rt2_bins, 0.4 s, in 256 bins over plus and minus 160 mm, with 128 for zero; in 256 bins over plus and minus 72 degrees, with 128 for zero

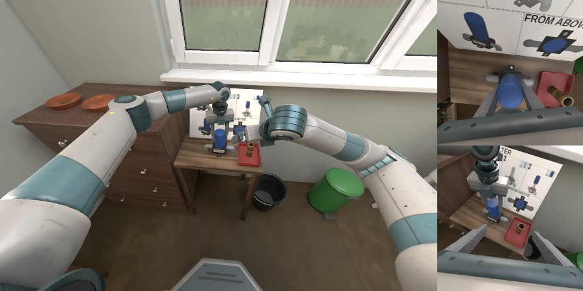R 592 -88 219, 62 18 -76, 28 -96 0, 128. L 721 45 93, 0 0 -100, 22 -97 0, 56. Camera 137 5 620, 71 6 -70, 8 -100 0

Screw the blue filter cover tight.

0 128 128 128 128 128 128 0 128 127 128 128 128 100 164
